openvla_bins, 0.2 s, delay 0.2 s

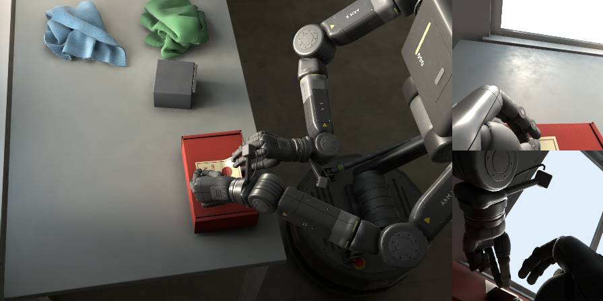R 36 36 1380, -88 38 27, -44 -45 -78, 25, tips 16 25 125, 23 65 125, 6 65 126, -10 40 66, -21 39 60. L -63 60 1377, -28 -25 93, 94 -25 22, 0, tips 16 -36 124, 23 -48 125, 6 -43 121, -10 -42 60, -22 -40 55. Base. Camera 2057, 7 -52 -85

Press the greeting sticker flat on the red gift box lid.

128 128 128 128 128 128 58 127 128 128 128 128 128 128 128 128 128 128 128 128 128 128 128 128 128 128 128 128 0 128 128 128 128 128 128 128 128 128 128 128 128 128 128 128 128 128 128
